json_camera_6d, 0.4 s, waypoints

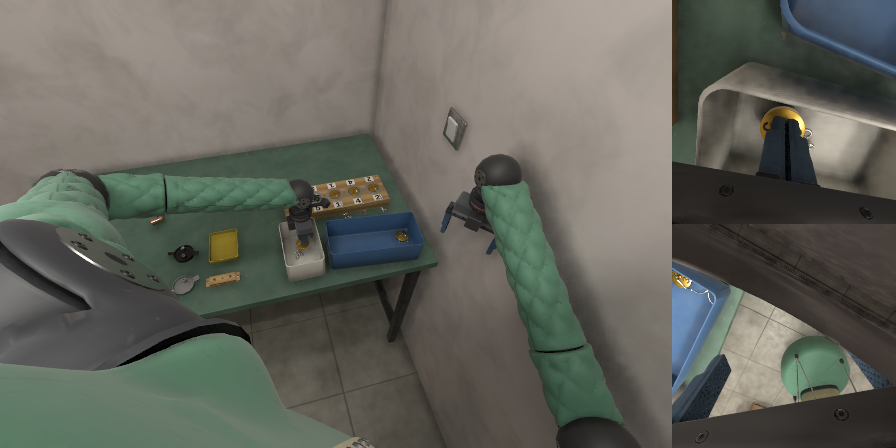R 334 36 827, 0 65 76, 82 44 -38, 110. L -106 51 1080, 0 65 76, 27 73 -63, 2. Camera 900, 0 -65 -76
{"right": {"position": [0.334, 0.036, 0.827], "rotation": [0.578, -0.620, 0.530, 0.816, 0.439, -0.377], "gripper": 0.110}, "left": {"position": [-0.106, 0.051, 1.080], "rotation": [0.962, -0.206, 0.177, 0.272, 0.731, -0.626], "gripper": 0.002}}

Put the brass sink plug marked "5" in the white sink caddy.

{"right": {"position": [0.334, 0.036, 0.827], "rotation": [0.579, -0.620, 0.529, 0.816, 0.440, -0.376], "gripper": 0.110}, "left": {"position": [-0.107, 0.060, 1.091], "rotation": [0.962, -0.207, 0.176, 0.272, 0.732, -0.624], "gripper": 0.000}}
